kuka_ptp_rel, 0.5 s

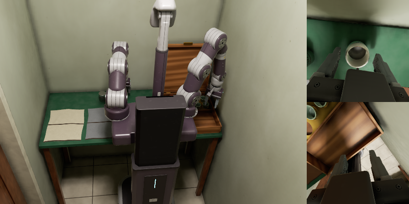R joints 58 16 0 148 1 16 -29, 181 -382 211, -1 1 -100, -50 -87 -1, 51. L joints -7 43 33 81 -6 8 7, 524 137 60, 26 -2 -97, -8 -100 -1, 76. Torso joints 738. Base. Camera -1055 196 1350, 74 -13 -66, -13 -99 6

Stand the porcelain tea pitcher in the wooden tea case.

L: PTP_REL {A1 0.10, A2 1.92, A3 0.48, A4 -1.45, A5 -0.88, A6 -0.94, A7 0.79}
